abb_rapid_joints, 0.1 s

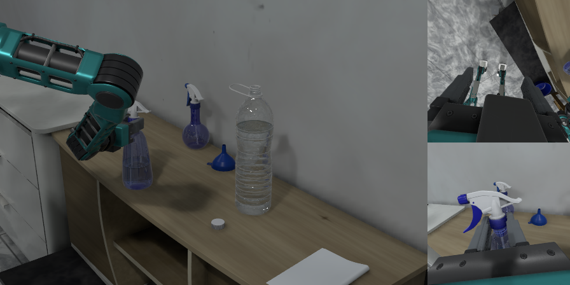R joints 5 79 -58 113 -54 -65 -47, 429 -441 180, 95 -29 -10, -29 -96 0, 31. L joints 92 8 -82 78 -90 99 -110, 473 -16 325, 0 0 -100, 0 -100 0, 94. Torso joints 168. Camera -956 -847 724, 91 13 -39, 14 -99 -1
T_ROB_R: MoveAbsJ [5.1,78.9,-58.4,112.9,-54.2,-64.8,-47.3], vmax, fine, tool0;
T_ROB_R: g_MoveTo 30.7;
T_ROB_L: MoveAbsJ [91.9,8.3,-81.8,77.9,-89.9,98.7,-110.2], vmax, fine, tool0;
T_ROB_L: g_MoveTo 94.0;
Set_torso [168.0];

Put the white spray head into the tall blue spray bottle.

T_ROB_R: MoveAbsJ [4.6,78.6,-58.6,112.5,-55.7,-65.8,-46.3], vmax, fine, tool0;
T_ROB_R: g_MoveTo 22.0;
